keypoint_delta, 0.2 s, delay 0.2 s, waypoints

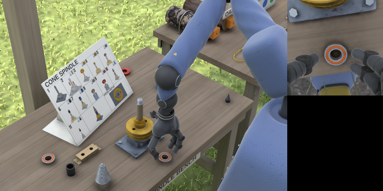R 91 1249 1214, 1 100 0, 82 -1 58, 59, tips 0 -41 176, 15 40 178, -15 40 178. Base. Camera 1297, 0 62 78, 100 -1 0

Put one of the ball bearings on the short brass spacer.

R500528500509500506491500494t500508499i500493499m500493499 B500500500
